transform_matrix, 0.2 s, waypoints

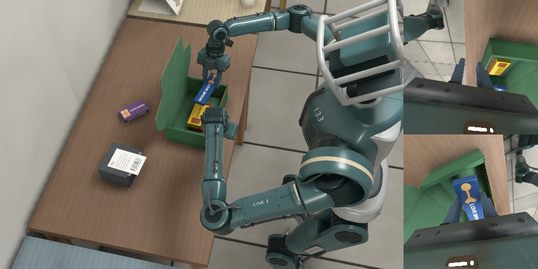R 509 -237 937, 4 28 -96, -99 16 1, 41. L 401 -17 944, -2 -37 -93, 99 -11 2, 26. Base. Camera 168 845 2222, 19 -54 -82, -96 -29 -3
right matrix: -0.155 -0.987 0.038 0.509 -0.947 0.160 0.278 -0.237 -0.280 0.007 -0.960 0.937; gripper: 0.041
left matrix: 0.105 0.994 -0.024 0.401 0.921 -0.106 -0.374 -0.017 -0.374 0.018 -0.927 0.944; gripper: 0.026
base: 0.000 0.000 0.000

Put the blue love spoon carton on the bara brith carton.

right matrix: -0.005 -1.000 0.003 0.526 -0.960 0.005 0.280 -0.175 -0.280 -0.001 -0.960 0.929; gripper: 0.038
left matrix: 0.106 0.994 -0.025 0.401 0.922 -0.107 -0.371 -0.017 -0.372 0.016 -0.928 0.944
